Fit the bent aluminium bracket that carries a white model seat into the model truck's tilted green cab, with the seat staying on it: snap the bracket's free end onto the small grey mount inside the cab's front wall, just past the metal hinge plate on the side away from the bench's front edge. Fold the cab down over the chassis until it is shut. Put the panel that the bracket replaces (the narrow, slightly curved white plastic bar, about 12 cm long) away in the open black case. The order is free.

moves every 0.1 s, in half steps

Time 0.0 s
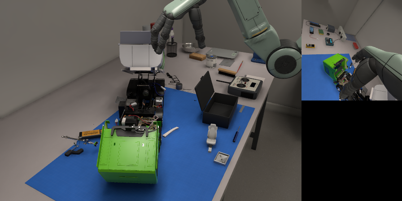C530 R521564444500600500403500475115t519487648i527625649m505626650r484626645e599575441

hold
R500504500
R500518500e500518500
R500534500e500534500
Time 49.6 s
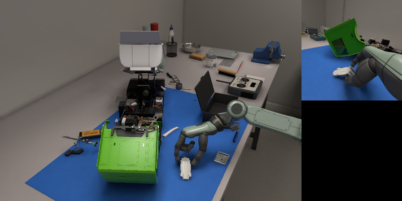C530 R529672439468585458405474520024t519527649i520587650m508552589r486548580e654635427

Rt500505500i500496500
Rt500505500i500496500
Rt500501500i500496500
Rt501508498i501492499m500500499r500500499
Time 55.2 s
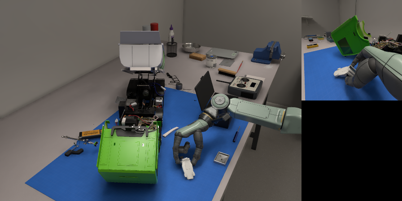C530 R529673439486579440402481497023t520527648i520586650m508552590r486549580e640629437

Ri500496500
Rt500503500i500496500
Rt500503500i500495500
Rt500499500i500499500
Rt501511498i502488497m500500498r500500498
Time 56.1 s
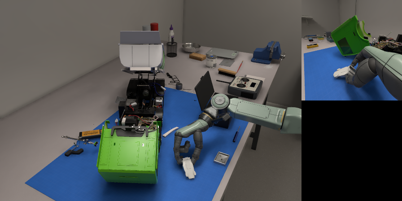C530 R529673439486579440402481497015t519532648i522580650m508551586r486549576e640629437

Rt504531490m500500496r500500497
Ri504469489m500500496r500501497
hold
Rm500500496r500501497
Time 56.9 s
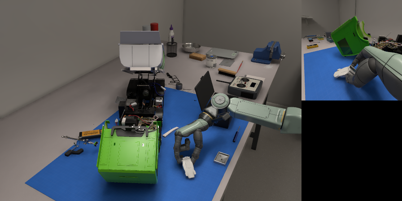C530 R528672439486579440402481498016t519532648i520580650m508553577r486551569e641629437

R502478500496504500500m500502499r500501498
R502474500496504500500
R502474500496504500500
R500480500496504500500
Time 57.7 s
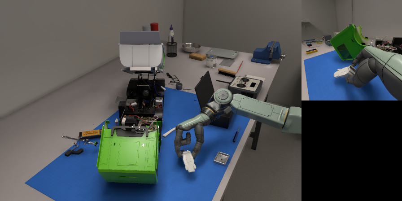C530 R529665439484577438402481502017t519532648i520580650m508554576r486551567e642630436

R489464521494506500500
R484442533490510499500
R480430539488514499500
R477424543488514499500
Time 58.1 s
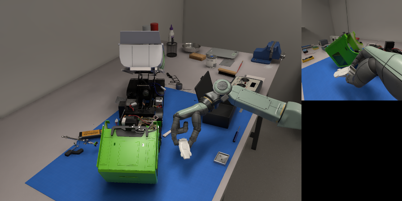C530 R525653446479572434402482511017t519532648i520580650m508554576r486551567e640628440

R477422543488514499500
R477422543486514499500
R475424543488514499500
R470430540488514499500t505531490i505470489
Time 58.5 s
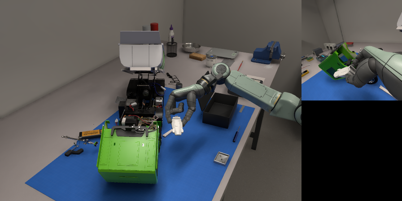C530 R519636456472566430404484523017t519532648i520580650m508554576r486551567e635624445

R462440532490512499500
R447454523494508500500
R431466516496506500500
R419480509
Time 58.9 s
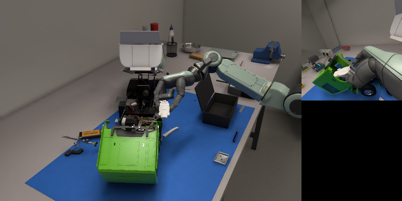C530 R508625461468562428406487530016t520532648i520580650m508554576r486551567e625616451

R412490503
R414496497
R420502493
R428506490
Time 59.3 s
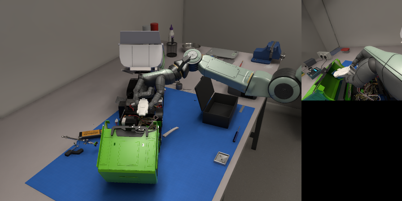C530 R489624461468561428406487530016t520532648i520580650m508554576r486551567e611602454

R437508486
R443512483
R455520475
R466526466504502500500
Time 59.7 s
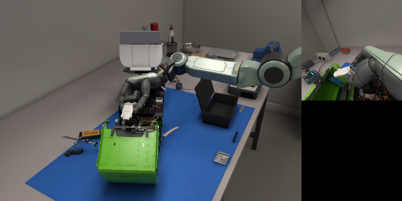C530 R476626458468561428406487531016t520532648i520580650m508554576r486551567e600589455

R478526465
R488518471
R495510484
R500504496502500500500
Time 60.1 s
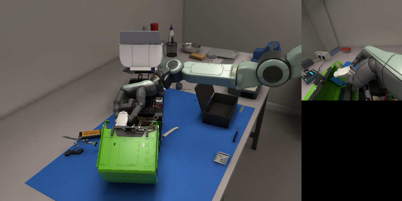C530 R473630451468562429406486531016t520532648i520580650m508554576r486551567e598587452

hold
hold
hold
R499506488
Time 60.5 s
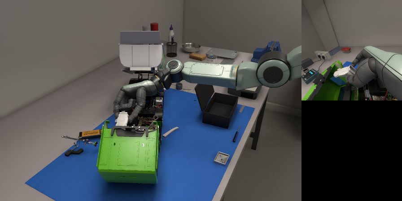C530 R473630451468563429406486531016t520532648i520580650m508554576r486551567e598588451

R497514476
R496522464500500502500
R495526454
R495528450500500502500
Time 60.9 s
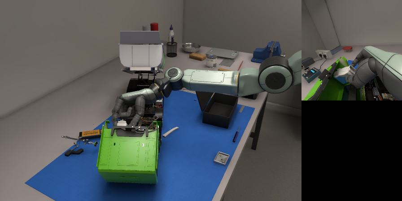C530 R472635443467563429406485531016t520532648i520580650m508554576r486551567e598591447

R495528452
R497528456500500502500
R496524460
R496522464
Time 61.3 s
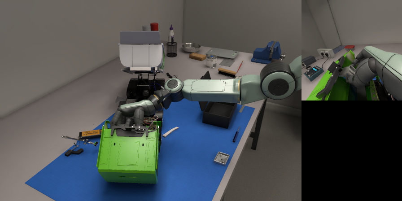C530 R471641433466562429406484531016t520532648i520580650m508554576r486551567e598593442

R498518466
R498518470502500500500
R498516474
R497516478
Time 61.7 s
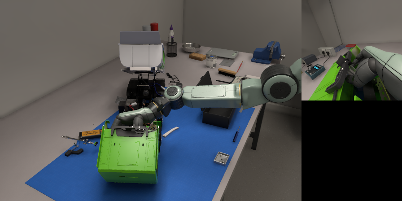C530 R470645426466563430406484530016t520532648i520580650m508554576r486551567e598594439

R499516484502500500500
R500514496
R500514504504500500500
R500514508504500498500
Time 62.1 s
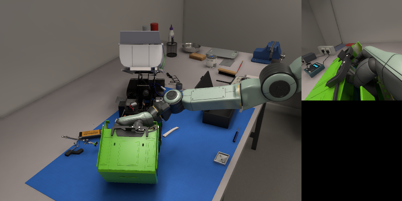C530 R470649426467564431406483530016t520532648i520580650m508554576r486551567e597593438

R500514508504500498500
R500508506
hold
hold
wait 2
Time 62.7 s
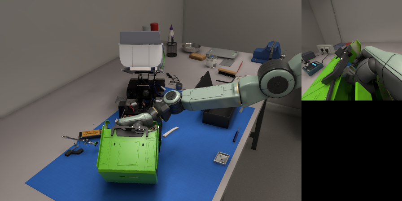C530 R470651427467565432406483530016t520532648i520580650m508554576r486551567e595590439

R500498502502500500500
R502496504504498498500
R502496504506498498500
R500494504508500500500
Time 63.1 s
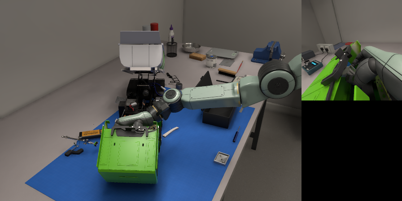C530 R470650428468568434406483528016t520532648i520580650m508554576r486551567e596591439

R502496502508500500500
R502496502508500498500
hold
hold
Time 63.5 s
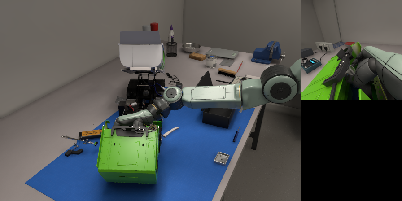C530 R470649428468571437406482528016t521532648i520580649m508554576r486551567e597594438

hold
hold
hold
R498500500
R498500500500502498500
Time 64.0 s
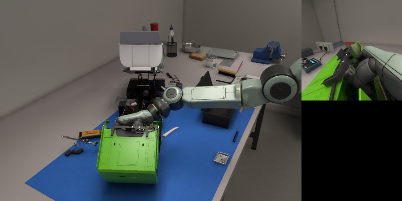C530 R470649428468571437406482528016t521532648i520580649m508554576r486551567e597594438

R498500500500502496500t502530489
R500500500502502496500
R500498500502502496500
R500500500500502496500
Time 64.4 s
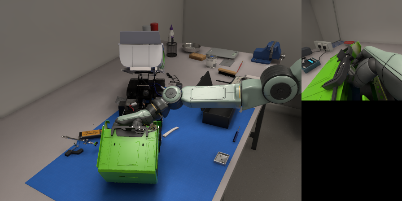C530 R470650428469573438406485529016t521533648i520581650m508554576r486551567e597594437

R498500500500502496500
hold
hold
hold
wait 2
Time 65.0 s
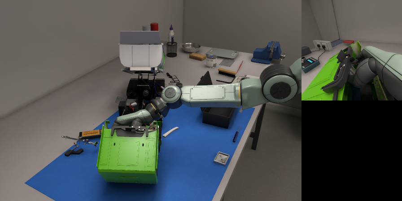C530 R470650428470573439406486530015t521533647i520581650m508554576r486551567e597593437

R500500500500500502500
Rt501529491i505469489
R502498500502498504500
R504498500502498506500
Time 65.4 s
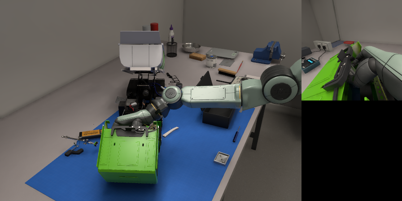C530 R470649428469573439406484529016t520533648i520580650m508554576r486551567e597594437

hold
R502498500502500504500
R502498500502498504500
R502500500502498504500
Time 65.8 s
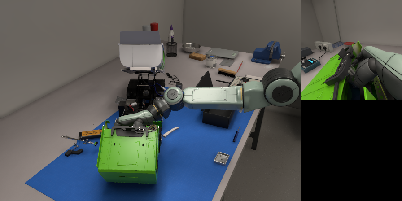C530 R470649428467572439406481528015t519533648i520580650m508554576r486551567e599596437

R502498504504500502500
R502500506506500500500
hold
R500498504502500500500
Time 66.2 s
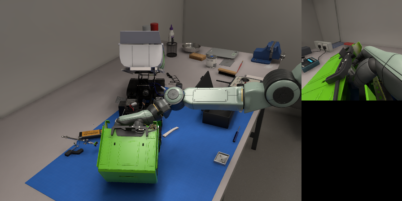C530 R470650429466574441406479528015t519533648i520580650m508554576r486551567e599597436

hold
hold
hold
R500500500502500500500t504531489i506467488
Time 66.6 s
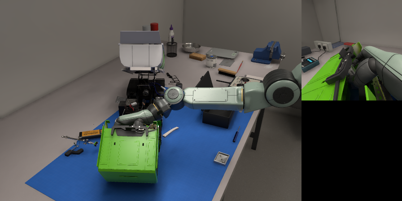C530 R470649429466574442406479528015t519533648i520580650m508554576r486551567e599597437

Rt504533488i506466487
R500498498504500498500i506465486
R500498498
R500500496504500498500
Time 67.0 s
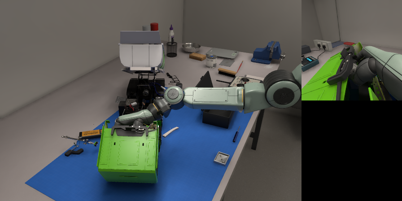C530 R470650429467576443406480527000t521548644i528563645m508555576r486551567e600598436

R500500496506500496500t502520492i499482492
R498500498t502520492
R498500500504500498500
R498498500506500498500t502522491i496480491
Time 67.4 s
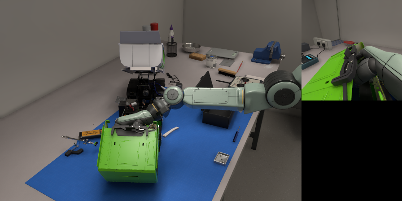C530 R470650428469578446406481527000t522549644i531562645m508555576r486551567e599598435

R498498500506500498500t502523491i496480491
Rt503523490i497479490
Rt504523490i501477489
Rt505521492i503479491m500499501
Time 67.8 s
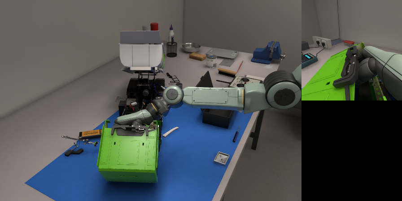C530 R470650428469579448406481526000t521550644i524563646m508555575r486551567e599598434

Rt504514496i501486495
Ri502487495
Rt505514495
R502500502496500500500t505516494i503484494
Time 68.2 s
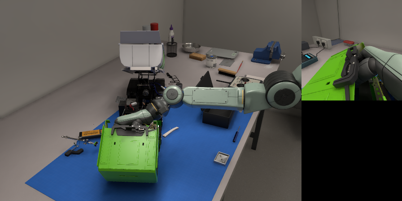C530 R470650428469579448405481526000t521549645i523564647m508555574r486551567e599598434

R502498506494500502500
R501494510490498503500
R503492512486498503500t505519492i503480491
R505490514482498503500t505522491i504477489
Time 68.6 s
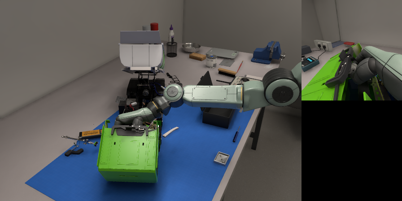C530 R471648430468574441406481527000t522549645i522564647m508555574r486551567e599597437

R505488516480498503500t504516494i503483493
R504480530480498503500i503485494
R506472540482498503500
R505466552486498503500i503484493
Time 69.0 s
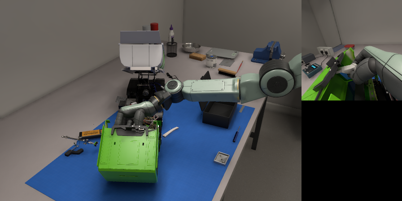C530 R472643437467564430406483528000t522549645i523564648m508555575r486551567e597592443

R504462560490500501500
R504456566494500500500t504518493i502481492
R508452567t505521491i503478490
R512448563t505524489i505476488
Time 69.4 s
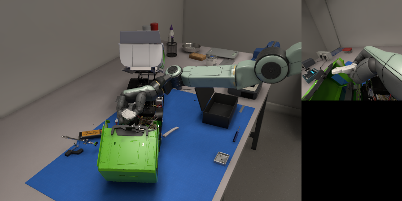C530 R473633451467561428406483529000t522550645i523564647m508555574r486551567e596584452

R521452557502498502500t505526488i505474487
R527460546t504520492i503480491
R536476528t504517494i503483493
R541486515500500500500t504520492i502478490
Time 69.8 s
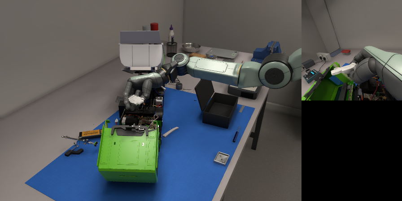C530 R480625460467561428406482528000t523550645i526564648m508555575r486551567e602591456

R544490509t503523490i501474487
R546492509500500502500t504525488i504473486
R550494507502502502500
R556496503504506502500i505474487
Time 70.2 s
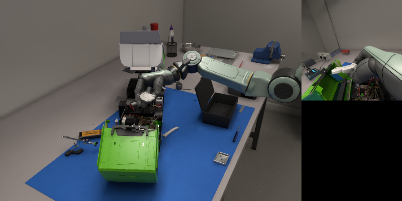C530 R491624462465562430407481530000t523550645i523564647m508555574r486551567e612604454

R558498501506508504500
R556500495510510507500
R555502491514514507500
R557508487515518509500
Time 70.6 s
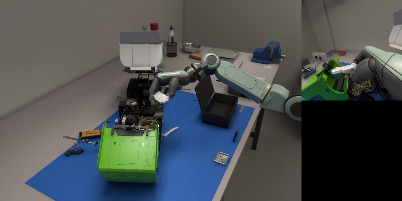C530 R503624462455566440411473538000t523550645i523564648m508555574r486551567e626618447

R559516482517522511500
R558526473519524511500
R552540463521524511500
R543558452521524511500
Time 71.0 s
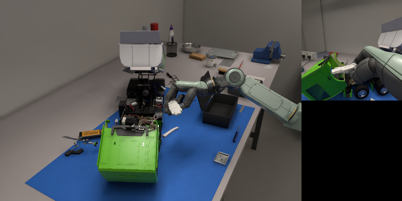C530 R515631456440570461422459548000t523550645i523564648m508555574r486551567e645631433

R533574446521526511500
R523574447517522511500
R517556457513516509500
R512544469510512507500
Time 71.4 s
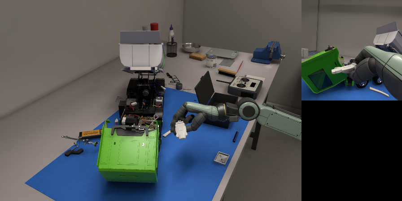C530 R519645447430569480434448553000t523550645i523564648m508555574r486551567e661637421

R510540473508510504500
R508538472510510505500
R507532476508508504500t504525489i505473486
R507524482506506504500
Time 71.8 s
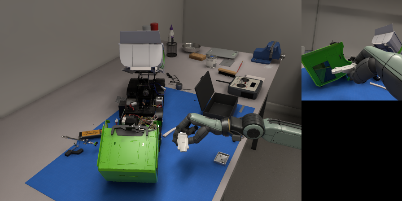C530 R521652442427567489439442554000t523550645i523564647m508555574r486551567e667638418

R507524484504506502500
R505522486504506502500
R505520486506506502500
R505520484506506502500
